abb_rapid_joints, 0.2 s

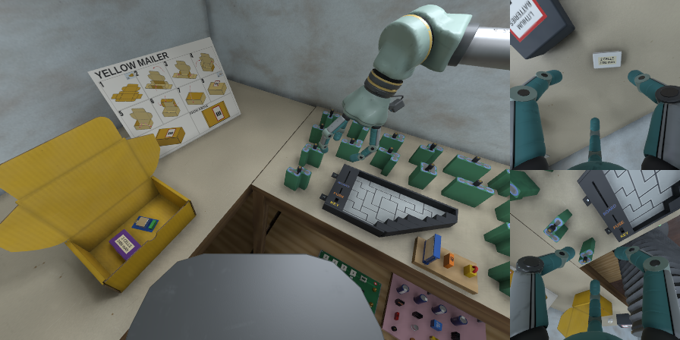R joints 116 45 -111 102 -92 90 35, 490 -206 170, 0 20 -98, -98 18 4, 67, tips 0 -42 146, 36 21 147, -36 21 146. L joints 78 132 -73 106 -120 118 69, 66 647 158, 0 -1 -100, -68 73 -1, 108, tips 0 62 147, 53 -31 147, -54 -31 147. Torso joints 283. Base. Head 0 48. Camera 102 2 516, 67 0 -75, 0 -100 0
T_ROB_R: MoveAbsJ [115.9,45.4,-110.9,101.6,-92.0,89.7,35.1], vmax, fine, tool0;
T_ROB_R: g_MoveTo 67.2;
T_ROB_R: Set_thumb [0.0,-42.1,146.5];
T_ROB_R: Set_index [36.0,20.5,146.6];
T_ROB_R: Set_middle [-35.7,20.7,146.4];
T_ROB_L: MoveAbsJ [78.3,132.0,-72.7,106.2,-119.5,118.0,69.1], vmax, fine, tool0;
T_ROB_L: g_MoveTo 107.9;
T_ROB_L: Set_thumb [0.0,61.8,146.6];
T_ROB_L: Set_index [53.4,-30.7,146.7];
T_ROB_L: Set_middle [-54.0,-31.2,146.6];
Set_torso [283.0];
Set_base [0.0,0.0,0.0];
Set_head [0.1,48.0];

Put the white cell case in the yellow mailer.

T_ROB_R: g_MoveTo 67.6;
T_ROB_R: Set_thumb [0.0,-41.6,146.8];
T_ROB_R: Set_index [36.7,21.2,146.6];
T_ROB_R: Set_middle [-36.0,20.9,146.4];
T_ROB_L: MoveAbsJ [84.4,135.4,-83.7,103.2,-121.8,111.1,69.4], vmax, fine, tool0;
T_ROB_L: g_MoveTo 107.7;
T_ROB_L: Set_thumb [0.0,61.9,146.6];
T_ROB_L: Set_index [53.8,-30.1,146.5];
T_ROB_L: Set_middle [-54.3,-30.7,146.7];
Set_base [0.1,0.0,0.0];
Set_head [-0.1,48.0];
